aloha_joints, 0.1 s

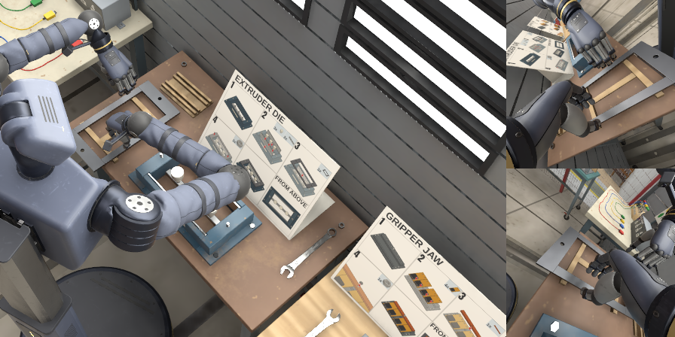R joints 59 21 -89 105 49 -51 18, 418 84 920, 0 0 -100, 33 94 0, 32, tips 15 23 124, 21 70 126, 4 70 126, -12 71 122, -27 73 109. L joints 60 36 -64 67 102 -82 -87, 564 188 944, 1 -1 -100, 32 95 -1, 32, tips 15 -23 124, 21 -70 125, 4 -70 125, -12 -71 121, -27 -73 109. Torso joints 800. Base. Camera -397 -683 2677, 46 19 -87, 47 -88 6
[1.043, 0.628, -1.116, 1.168, 1.784, -1.429, -1.516, 0.33, 0.015, -0.023, 0.124, 0.021, -0.070, 0.125, 0.004, -0.070, 0.125, -0.012, -0.071, 0.121, -0.027, -0.073, 0.109, 1.036, 0.372, -1.558, 1.835, 0.849, -0.898, 0.309, 0.33, 0.015, 0.023, 0.124, 0.021, 0.070, 0.126, 0.004, 0.070, 0.126, -0.012, 0.071, 0.122, -0.027, 0.073, 0.109, 0.800, 0.000, 0.000, 0.000]

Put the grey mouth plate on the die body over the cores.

[1.027, 0.587, -1.124, 1.101, 1.771, -1.432, -1.564, 0.33, 0.015, -0.024, 0.124, 0.021, -0.070, 0.125, 0.004, -0.070, 0.125, -0.012, -0.070, 0.121, -0.027, -0.072, 0.109, 1.036, 0.371, -1.559, 1.835, 0.849, -0.898, 0.310, 0.34, 0.015, 0.023, 0.125, 0.021, 0.070, 0.126, 0.004, 0.070, 0.125, -0.012, 0.071, 0.122, -0.027, 0.073, 0.110, 0.800, 0.000, 0.000, 0.000]
